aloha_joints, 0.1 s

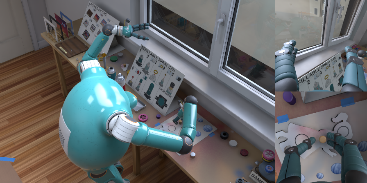R joints 65 29 -52 84 68 -83 53, 477 -6 32, -5 29 -96, 100 9 -2, 30, tips 0 -24 145, 12 23 147, -12 24 147. L joints 9 52 51 127 -91 60 -96, 433 403 444, 91 -41 -7, -41 -91 4, 126, tips 0 75 145, 12 -74 147, -12 -74 147. Torso joints 465. Base. Camera -293 -1191 1562, 28 68 -68, 92 -39 -1
[0.159, 0.916, 0.887, 2.220, -1.587, 1.043, -1.674, 1.00, 0.000, 0.075, 0.145, 0.012, -0.074, 0.147, -0.012, -0.074, 0.147, 1.134, 0.500, -0.902, 1.472, 1.193, -1.444, 0.927, 0.24, 0.000, -0.024, 0.145, 0.012, 0.023, 0.147, -0.012, 0.024, 0.147, 0.465, 0.000, 0.000, 0.000]

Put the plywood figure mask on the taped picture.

[0.159, 0.916, 0.887, 2.220, -1.588, 1.043, -1.674, 1.00, 0.000, 0.075, 0.145, 0.012, -0.074, 0.147, -0.012, -0.074, 0.147, 1.139, 0.501, -0.920, 1.498, 1.151, -1.439, 0.945, 0.24, 0.000, -0.024, 0.145, 0.012, 0.024, 0.147, -0.012, 0.024, 0.147, 0.465, 0.000, 0.000, 0.000]
